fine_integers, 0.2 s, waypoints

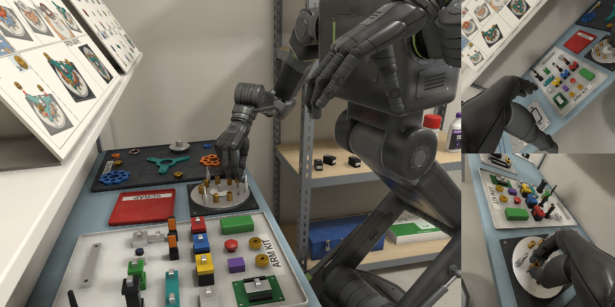R 328 -120 787, 3 15 -99, 84 53 10, 5, tips 15 37 124, 24 55 126, 6 58 125, -10 43 56, -22 42 51. L 301 262 1053, -1 0 -100, -91 41 1, 96, tips 15 12 123, 21 -106 124, 4 -106 125, -13 -107 122, -28 -104 102. Base. Camera 648 648 1185, -34 -86 -38, -92 38 -4
32773,-12008,78726,-14783,-27135,-2213,473,1497,3653,12386,2356,5485,12559,620,5766,12529,-998,4316,5550,-2176,4166,5077,30136,26245,105274,17075,-26319,-72,9600,1502,1198,12309,2110,-10566,12424,400,-10619,12530,-1255,-10691,12154,-2815,-10436,10222,0,0,0

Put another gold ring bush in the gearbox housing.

32744,-12041,78201,-14787,-27133,-2204,0,1520,4720,12017,2248,5045,12411,637,5183,12325,-1012,4346,5530,-2135,4164,5076,30146,26241,105272,17072,-26317,-96,9600,1501,1198,12309,2111,-10566,12424,400,-10619,12530,-1256,-10690,12154,-2816,-10436,10223,0,-5,0
